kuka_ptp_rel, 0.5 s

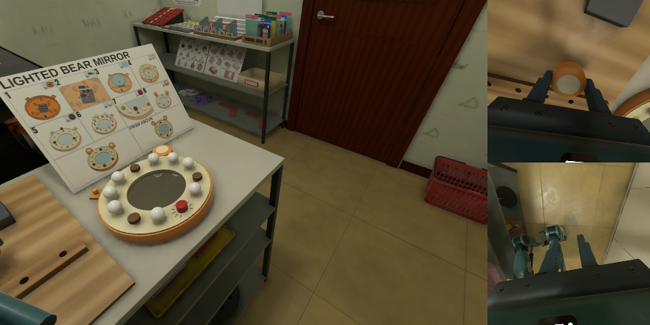R joints 123 80 -108 131 -76 98 54, 316 -315 158, 0 0 -100, -6 -100 0, 30. L joints 100 127 -97 119 -94 94 -113, 180 543 68, 1 -2 -100, 96 -28 1, 56. Torso joints 312. Base. Head 17 39. Camera 111 25 451, 74 23 -63, 30 -96 0

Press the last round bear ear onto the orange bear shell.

R: PTP_REL {A1 0.30, A2 -0.06, A3 0.25, A4 -0.10, A5 0.40, A6 0.36, A7 0.03}
L: PTP_REL {A1 -0.12, A2 -26.48, A3 -1.59, A4 -13.55, A5 3.07, A6 -2.05, A7 29.38}
L: GRIP(46.5)
SET_torso({t1 -2.6})
